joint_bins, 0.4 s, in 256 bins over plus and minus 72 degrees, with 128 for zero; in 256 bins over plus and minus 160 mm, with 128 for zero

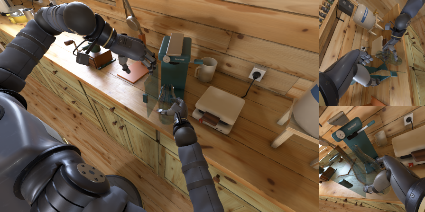R joints 24 68 -36 127 54 -25 90, 498 -149 123, 15 89 -42, 99 -16 0, 70, tips 15 2 124, 21 86 125, 4 88 125, -13 91 121, -28 85 110. L joints 109 18 -72 113 77 -81 34, 435 -68 308, 33 10 -94, -50 86 -9, 67, tips 15 -6 125, 21 -88 126, 4 -88 126, -12 -88 122, -28 -90 109. Torso joints 704. Camera 116 -396 630, 53 40 -75, 60 -80 0

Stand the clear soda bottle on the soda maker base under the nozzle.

134 91 132 117 88 95 147 147 129 128 128 128 128 128 128 128 128 128 128 128 128 128 128 126 145 124 148 112 133 112 177 128 128 128 128 128 128 128 128 128 128 128 128 128 128 128 128
